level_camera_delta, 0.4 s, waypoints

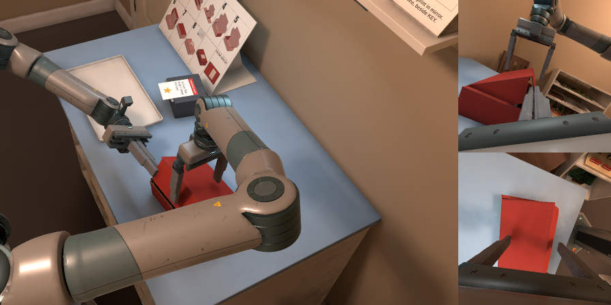R 1 995 681, -12 99 -10, -78 -15 -61, 126. L -110 1014 740, 62 0 -79, -65 -56 -51, 2. Base. Camera 1900, 7 78 62, 100 -8 0

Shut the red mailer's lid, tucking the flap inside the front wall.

R502512500499499501474 L500500500500500499498 B500500500
